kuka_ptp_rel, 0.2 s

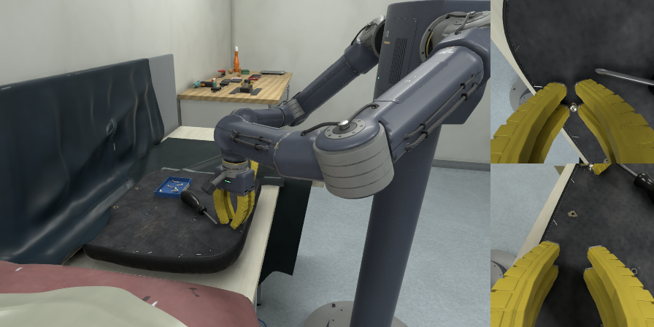R joints 36 30 -53 101 -121 71 -65, 521 3 95, 1 77 -64, 100 1 2, 31. L joints 66 40 -87 103 -144 100 89, 553 217 79, 3 4 -100, 82 -57 1, 8. Camera 548 957 563, -3 -92 -39, -100 3 1

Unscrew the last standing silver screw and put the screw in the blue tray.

R: GRIP(29.9)
L: PTP_REL {A1 -3.41, A2 -0.25, A3 4.94, A4 0.16, A5 -3.60, A6 5.59, A7 21.60}
L: GRIP(7.1)
